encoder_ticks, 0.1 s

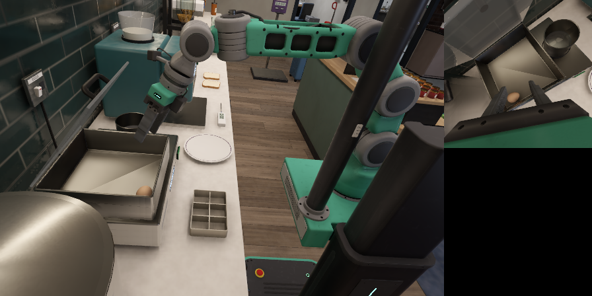R joints -95 10 25 66 0 54 25, 10 630 1164, -3 44 -90, 94 -30 -18, 56. Torso joints 580. Camera -563 489 1539, 81 -8 -57, -2 -99 12
972,2162,2330,2794,2050,2660,2328,56,580

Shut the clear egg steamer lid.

969,2163,2329,2793,2055,2661,2330,21,580
